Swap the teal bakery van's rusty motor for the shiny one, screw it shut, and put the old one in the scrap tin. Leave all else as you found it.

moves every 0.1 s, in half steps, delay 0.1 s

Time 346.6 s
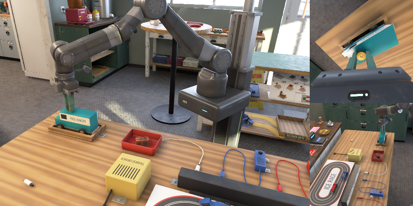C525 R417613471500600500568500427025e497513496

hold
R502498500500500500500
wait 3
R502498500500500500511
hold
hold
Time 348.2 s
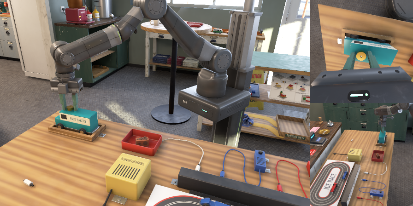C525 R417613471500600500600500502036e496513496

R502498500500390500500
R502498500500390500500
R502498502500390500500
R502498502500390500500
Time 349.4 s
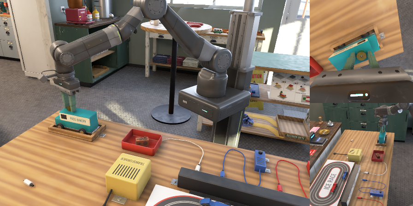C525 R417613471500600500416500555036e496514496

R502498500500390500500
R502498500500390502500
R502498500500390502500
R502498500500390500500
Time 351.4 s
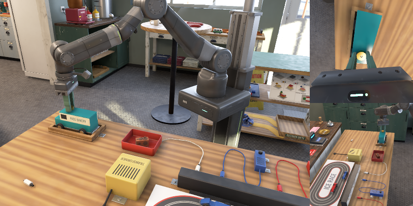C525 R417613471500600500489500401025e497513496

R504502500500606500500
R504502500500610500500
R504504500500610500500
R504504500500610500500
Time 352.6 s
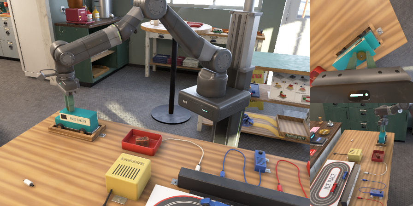C525 R417613471500600500448500586025e496514496

R504504500500610500500
R504504500500610500500
R504504500500612500500
R504504500500612500500
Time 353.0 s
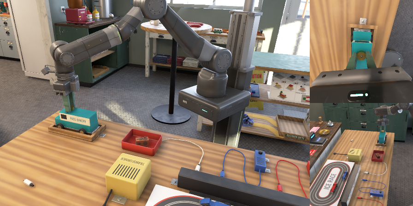C525 R417613471500600500529500596025e496514496

R504504500500610500500
R504504500500610500500
R504504500500612500500
R504504500500612500500
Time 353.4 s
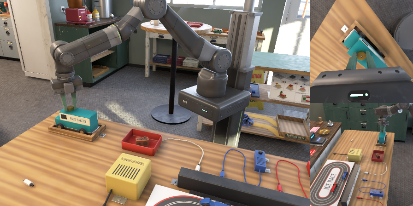C525 R417613471500600500591500541025e496514496

R504504500500610500500
R504504500500610500500
R504504500500612500500
R504504500500606500500
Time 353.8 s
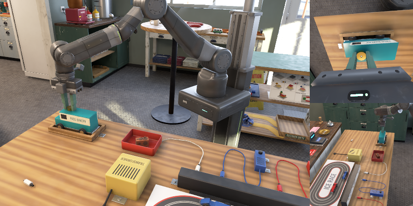C525 R417613471500600500591500459025e496514496

R502504500500568500500
R502504500500526500500
hold
hold
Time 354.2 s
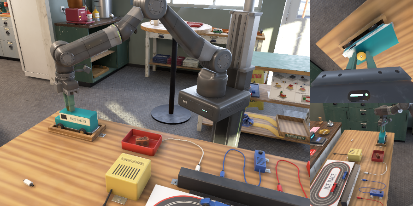C525 R417613471500600500567500426025e496514496

R502498500500500500500
hold
hold
hold
R502498500500500500511
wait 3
R502498500500498500500
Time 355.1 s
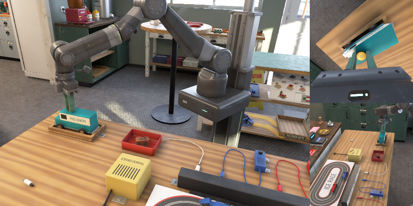C525 R417613471500600500566500425036e496513496

R502500500500464500500
R504502500500420500500
R504502502500396500500
R502498502500390500500
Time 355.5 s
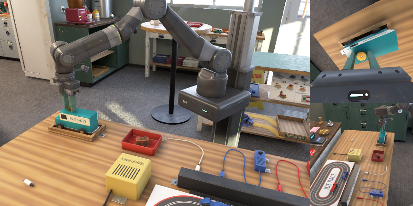C525 R417614471500600500586500448036e496514496

R502496500500390500500
R502496500500390500500
R502498500500390500500
R502498500500390500500
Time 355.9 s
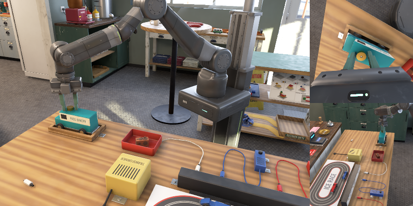C525 R417613471500600500596500529036e496514496

R502498500500388500500
R504498500500388500500
R504498500500390500500
R502498500500390500500
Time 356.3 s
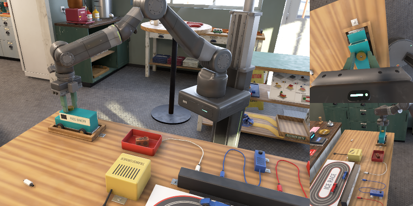C525 R417613471500600500541500591036e496514496

R502498500500390500500
R502498500500390500500
R502498500500390500500
R502498500500390500500
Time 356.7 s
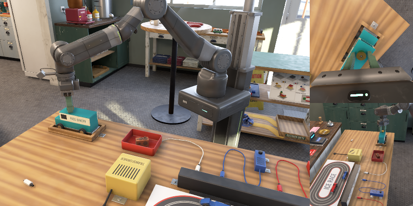C525 R417613471500600500459500591036e496513496

R502500500500390500500
R502498500500388500500
R502498500500388500500
R502498500500390500500
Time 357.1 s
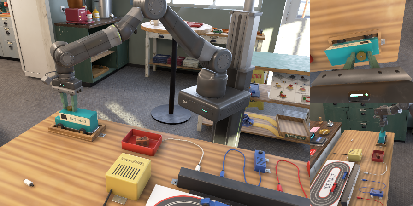C525 R417614471500600500405500530036e496514496

R502498500500390500500
R502498500500390502500
R502498500500390502500
R502498500500390500500
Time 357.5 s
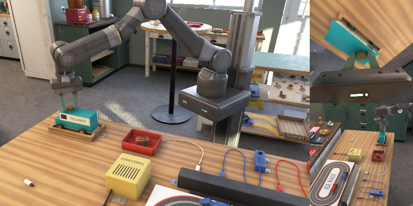C525 R417613471500600500414500449036e496513496

R502498500500390500500
R502498502500390500500
R504498500500422500500
R502498500500468500500
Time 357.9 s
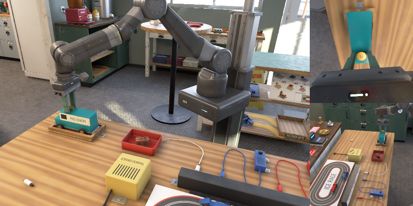C525 R417613471500600500481500402036e496513496

R502498500
hold
hold
hold
R502498500500500500474
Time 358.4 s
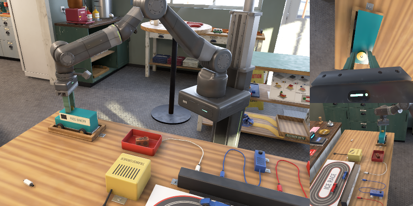C525 R417613471500600500495500400036e496513496

hold
hold
hold
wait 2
R502500500500516502500
